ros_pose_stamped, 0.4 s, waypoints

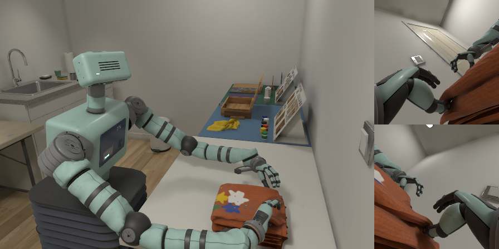R 705 -91 108, 40 72 -57, 28 49 82, 42, tips 13 12 104, 18 66 105, 4 67 105. L 704 61 110, 42 -71 -57, -29 49 -82, 42, tips 13 -11 105, 17 -66 106, 3 -67 106. Base. Camera 662 -855 690, -26 90 -35, 96 27 -3
right_pose: {position: {x: 0.7051, y: -0.0909, z: 0.1084}, orientation: {x: 0.227, y: 0.856, z: 0.451, w: 0.116}}
right_gripper: {position: 0.0417}
right_thumb: {thumb_x: 0.0126, thumb_y: 0.0122, thumb_z: 0.1045}
right_index: {index_x: 0.0176, index_y: 0.0664, index_z: 0.1051}
right_middle: {middle_x: 0.0036, middle_y: 0.0666, middle_z: 0.1055}
left_pose: {position: {x: 0.7038, y: 0.0608, z: 0.1101}, orientation: {x: -0.233, y: 0.854, z: -0.448, w: 0.122}}
left_gripper: {position: 0.0424}
left_thumb: {thumb_x: 0.0128, thumb_y: -0.0115, thumb_z: 0.1045}
left_index: {index_x: 0.0175, index_y: -0.0664, index_z: 0.1056}
left_middle: {middle_x: 0.0033, middle_y: -0.0667, middle_z: 0.1055}
base: {forward: 0.0000, left: 0.0000, turn_left: 0.000}

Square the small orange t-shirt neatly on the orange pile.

right_pose: {position: {x: 0.6853, y: -0.1365, z: 0.1182}, orientation: {x: 0.254, y: 0.862, z: 0.423, w: 0.114}}
right_gripper: {position: 0.0418}
right_thumb: {thumb_x: 0.0125, thumb_y: 0.0126, thumb_z: 0.1045}
right_index: {index_x: 0.0170, index_y: 0.0671, index_z: 0.1053}
right_middle: {middle_x: 0.0037, middle_y: 0.0668, middle_z: 0.1055}
left_pose: {position: {x: 0.6845, y: 0.1020, z: 0.1186}, orientation: {x: -0.259, y: 0.861, z: -0.420, w: 0.121}}
left_gripper: {position: 0.0427}
left_thumb: {thumb_x: 0.0129, thumb_y: -0.0116, thumb_z: 0.1046}
left_index: {index_x: 0.0172, index_y: -0.0668, index_z: 0.1054}
left_middle: {middle_x: 0.0032, middle_y: -0.0666, middle_z: 0.1055}
base: {forward: 0.0001, left: -0.0001, turn_left: 0.000}
